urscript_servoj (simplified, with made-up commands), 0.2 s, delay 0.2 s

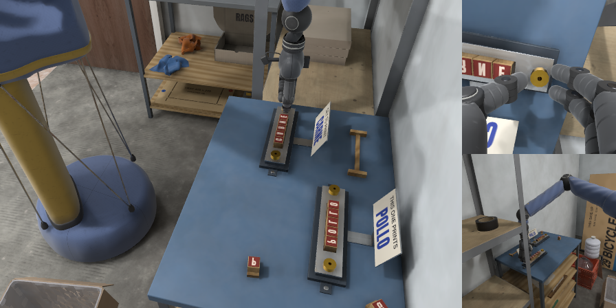R joints -47 113 27 109 -65 8 69, 622 -595 64, 0 0 -100, 57 82 0, 28, tips 0 -26 177, 15 24 178, -15 24 178. Torso joints 682. Base. Camera 34 -1345 761, 33 63 -70, 88 -47 -1
servoj([-0.8149, 1.9669, 0.4741, 1.8995, -1.1313, 0.1330, 1.2095])
rq_move(209)
set_thumb([0.000, -0.026, 0.177])
set_index([0.015, 0.024, 0.178])
set_middle([-0.015, 0.024, 0.178])
set_torso([0.682])
set_base([0.000, 0.000, 0.0000])

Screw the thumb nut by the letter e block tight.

servoj([-0.7466, 2.0306, 0.3420, 1.9038, -1.0353, 0.1742, 0.4550])
set_base([0.000, 0.000, -0.0001])
